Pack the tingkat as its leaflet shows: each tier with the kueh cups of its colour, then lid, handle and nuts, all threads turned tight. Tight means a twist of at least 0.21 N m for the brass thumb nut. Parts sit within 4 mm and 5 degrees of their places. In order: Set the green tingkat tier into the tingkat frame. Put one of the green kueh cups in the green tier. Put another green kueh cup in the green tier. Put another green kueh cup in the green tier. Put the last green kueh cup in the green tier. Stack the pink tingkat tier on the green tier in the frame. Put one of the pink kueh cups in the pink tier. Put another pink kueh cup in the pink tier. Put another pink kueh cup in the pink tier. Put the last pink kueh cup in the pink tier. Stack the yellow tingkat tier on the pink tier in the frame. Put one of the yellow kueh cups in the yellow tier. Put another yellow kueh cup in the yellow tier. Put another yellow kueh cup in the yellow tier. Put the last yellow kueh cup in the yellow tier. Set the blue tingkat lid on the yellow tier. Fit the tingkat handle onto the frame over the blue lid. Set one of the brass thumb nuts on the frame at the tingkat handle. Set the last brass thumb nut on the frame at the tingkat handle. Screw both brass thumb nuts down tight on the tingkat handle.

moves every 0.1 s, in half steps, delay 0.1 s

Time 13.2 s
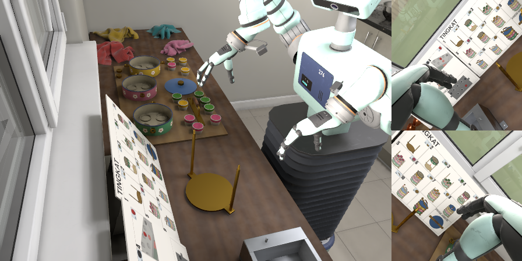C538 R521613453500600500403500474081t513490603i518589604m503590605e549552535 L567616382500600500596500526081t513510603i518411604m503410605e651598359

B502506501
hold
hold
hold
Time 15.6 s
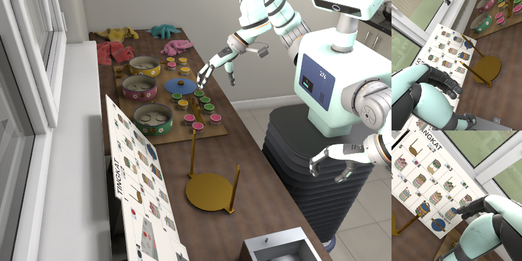C538 R521613451500600500404500474081t513490603i518589604m503590605e549553531 L583626372493600503590508457036t513485604i518436605m504435605e660631358

L512514499500512500500
L506506501
L501500502500502500500
hold
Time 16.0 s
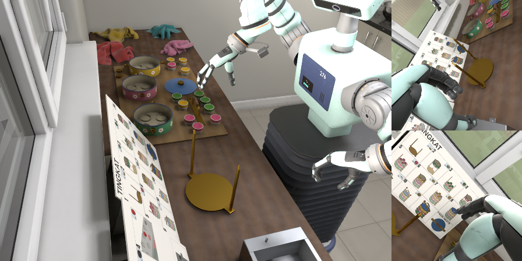C538 R521613451500600500404500474081t513490603i518589604m503590605e549553531 L585629371492600504586509450038t513486604i518435605m504435605e661635359

hold
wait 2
L504496505
L504494505
hold
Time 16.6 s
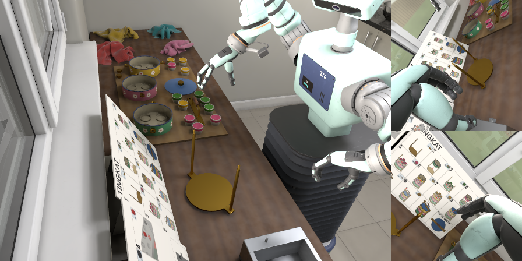C538 R521613451500600500404500474081t513490603i518589604m503590605e549553531 L585629372492600504586509450038t513486604i518435605m504435605e661635359

hold
L502496503
R502498503499500498500 Le494504499
R507502502497502492500
R513510500493504485500
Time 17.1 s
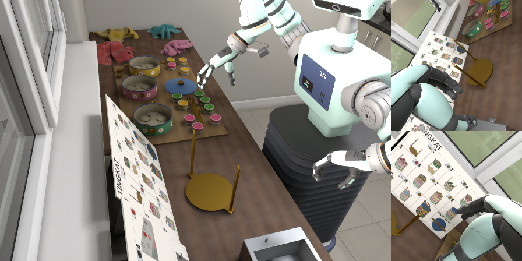C538 R521613451501600499404501474081t513490603i518589604m503590605e548553531 L585629372492600504586509450038t513486604i518435605m504435605e661635359

R518516501490506477500e488510504
R526520500487508467500e486512508
R533520497482512458500e480520513
R539518495479516450500e475528517
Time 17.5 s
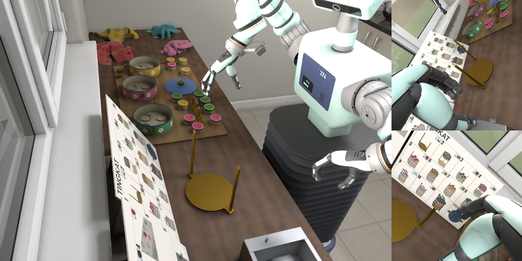C538 R527618449521597490404519478081t513490603i518589604m503590605e546555533 L585628372492600505586509450038t513486604i518435605m504435605e661635359

R541512491476520443500e473532524
R541502488471524434500e471536528
R540490486466528428500e470540533
R535476483465534423500e469546535
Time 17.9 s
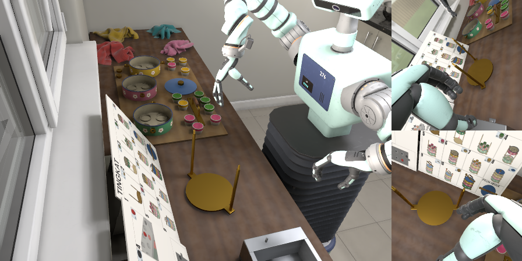C538 R537619446558574465419557485081t513490603i518589604m503590605e540561538 L585629372492600505586509450038t513486604i518435605m504435605e661635359

R522462483465540416500e470550536
R502448483464546409500e472554545
R477436487463552404500e474558548
R449430494463558402500e479558547
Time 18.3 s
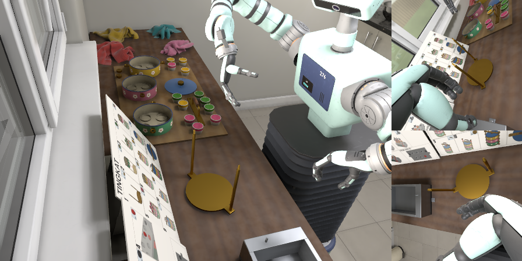C538 R540609440570515430464592484081t513490603i518589604m503590605e534571546 L585628372492600505586509450038t513486604i518435605m504435605e661635359

R421434506465562398500e483560549
R393444523467564393500e488564555
R371460540470566391500e492562555
R356484560474566389500e498562555
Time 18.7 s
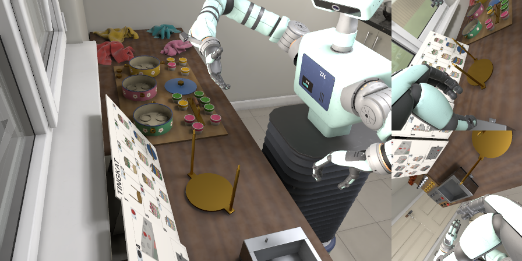C538 R518594442517457411526589462081t513490603i518589604m503590605e531583558 L585629372492600505586509450038t513486604i518435605m504435605e661635359

R348510579477564386500e504558558
R349538596480564386500e509556557
R362564609481562388500e514554557
R382586618481558388500e518550555
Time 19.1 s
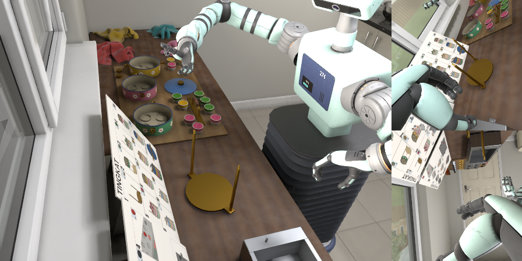C538 R483599460438464431557540428081t513490603i518589604m503590605e532595570 L585629372492600505586509450038t513486604i518435605m504435605e661636359

R405598622480554391500e521540550
R431610620480548394500
R458610615481544398500
R480606607482540405500e526528540
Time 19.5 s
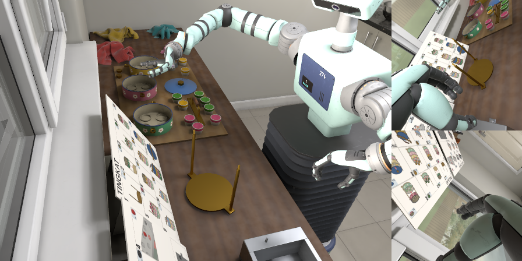C538 R463624487410523463535486407081t513490603i518589604m503590605e537604582 L585628372492600505586509450038t513486604i518435605m504435605e661635359

R500596597479534412500e527522537
R514584583479530418500e527518535
R524570570480526426500e526512530
R530556561481522434500e523508526
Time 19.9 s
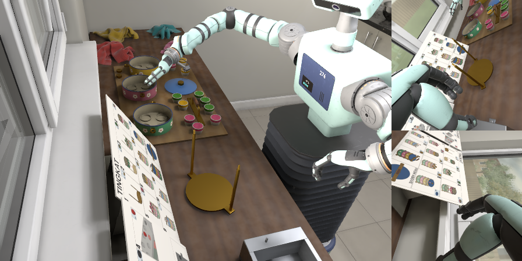C538 R465647508435572476492461408081t513490603i518589604m503590605e544609590 L585628372492600504586509450038t513486604i518435605m504435605e661635359

R533542548482520441500e520506522
R531532539483516450500e516506518
R527522532485512458500
R524516524488510469500
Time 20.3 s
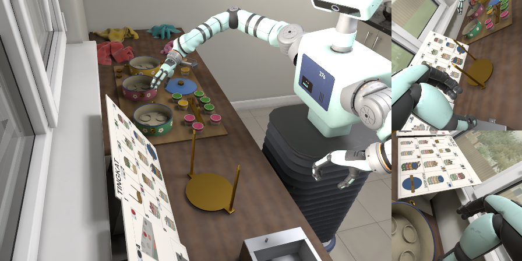C538 R473657518466589471462459417081t513490603i518589604m503590605e548610596 L585628372492600504586509450038t513486604i518435605m504435605e661636359

R520510515490508477500
R513504510493504485500
R508500507497502492500
hold
